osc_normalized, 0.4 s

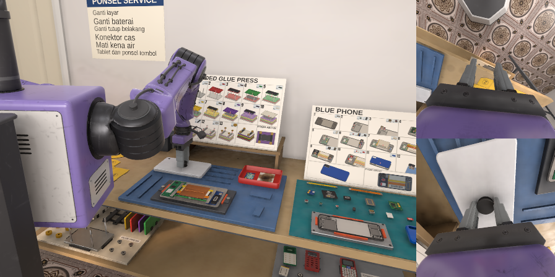R 608 -277 46, 0 1 -100, -95 31 0, 36. L 327 73 141, 0 0 -100, 0 100 0, 40. Camera -515 -399 527, 95 2 -32, 2 -100 1

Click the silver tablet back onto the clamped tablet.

[-0.323, -0.090, 0.176, -0.010, -0.009, 0.003, 0.44, 0.000, 0.000, 0.000, 0.000, 0.000, 0.000, 0.14]
